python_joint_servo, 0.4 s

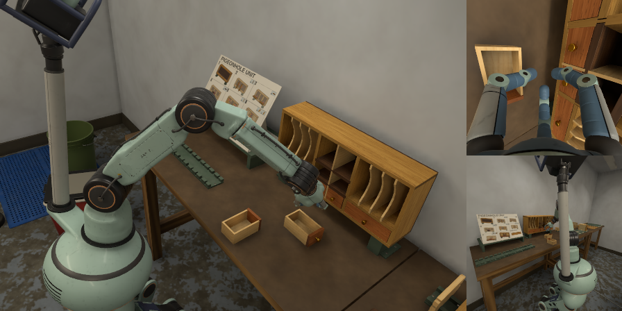R joints 53 32 87 58 48 -56, 469 -426 117, 61 7 -79, 67 -57 47, 27, tips 0 -22 146, 19 11 147, -18 11 146. Torso joints 230. Base. Camera -446 -825 943, 63 53 -57, 67 -74 6
arm.servo_j([0.933, 0.564, 1.520, 1.004, 0.845, -0.972])
arm.gripper.move(0.027)
arm.move_thumb(0.000, -0.022, 0.146)
arm.move_index(0.019, 0.011, 0.147)
arm.move_middle(-0.018, 0.011, 0.146)
torso.move(0.230)
base.move(0.000, 0.000, 0.000)

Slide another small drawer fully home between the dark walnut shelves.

arm.servo_j([0.914, 0.620, 1.340, 0.661, 0.993, -1.006])
arm.move_index(0.019, 0.011, 0.146)
